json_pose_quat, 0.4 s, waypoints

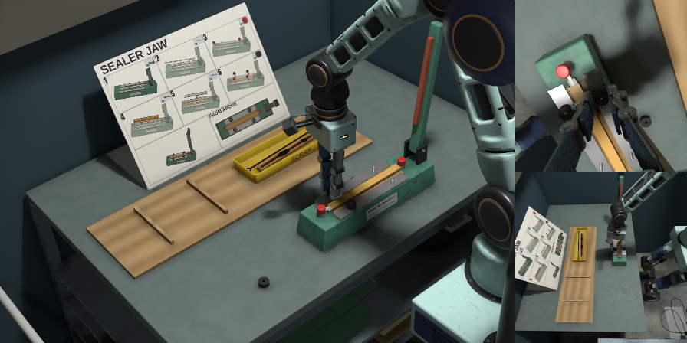R 461 15 87, 1 0 -100, 99 -17 1, 21. Base. Camera -523 875 1151, 65 -45 -61, -61 -79 -8
{"arm": {"position": [0.461, 0.015, 0.087], "rotation": [0.001, 0.764, 0.646, 0.003], "gripper": 0.021}, "base": [0.000, 0.000, 0.000]}

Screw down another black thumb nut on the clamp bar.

{"arm": {"position": [0.459, 0.015, 0.087], "rotation": [0.002, 0.975, 0.224, 0.003], "gripper": 0.012}}
